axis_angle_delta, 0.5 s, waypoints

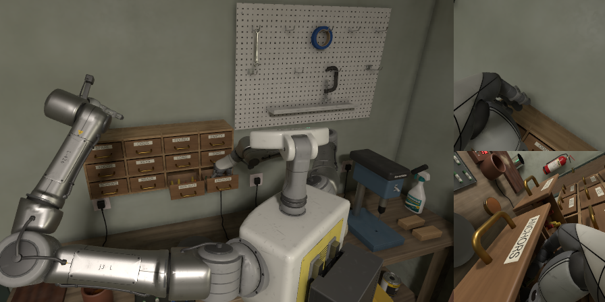R 634 -314 1237, 37 -20 -91, 48 88 0, 6, tips 17 35 122, 19 67 124, 7 47 78, -11 43 71. L 652 186 1679, 22 -88 -43, -97 -21 -8, 104, tips 9 10 133, 25 -112 135, 6 -113 135, -11 -113 131. Camera -253 567 1916, 64 -66 -39, -72 -69 0

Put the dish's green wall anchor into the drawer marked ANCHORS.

right position: -2.8 1.9 8.0; rotation: 0.41 0.78 0.47 1.1; thumb: 0.0 0.0 0.0; index: 0.0 0.0 0.0; middle: 0.0 0.0 0.2; ring: 0.0 0.0 0.1
left position: -0.1 0.0 0.0; rotation: -0.44 -0.87 -0.20 0.1
